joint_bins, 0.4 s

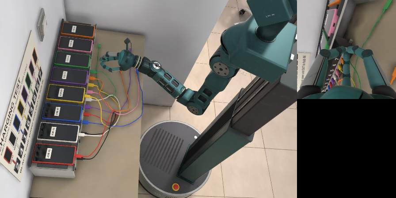R joints 10 -6 110 -83 23 -89, 567 16 97, 87 24 -42, -42 -7 -91, 5, tips 0 -11 153, 9 5 152, -10 6 153. Torso joints 663. Base. Camera 205 733 1228, 7 -49 -87, -89 -41 17

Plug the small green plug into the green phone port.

169 150 89 118 174 132 9 128 128 128 128 128 128 128 128 128 128 128 128 128
